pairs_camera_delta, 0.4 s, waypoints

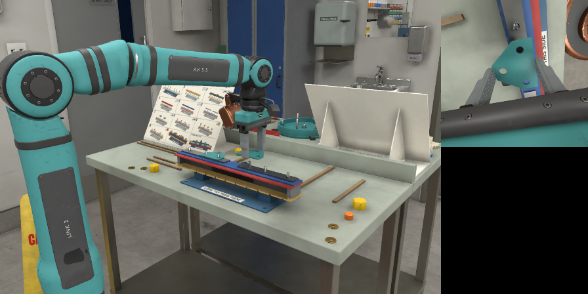R 94 10 1118, 2 95 31, -67 24 -70, 63. Base. Camera 477, -3 -95 -30

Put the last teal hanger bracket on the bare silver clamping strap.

position x=+19 y=+15 z=-13 rotation rx=-0.4 ry=+0.1 rz=-0.4 grip=-10 | base forward=+0 left=+0 turn_left=+0.0
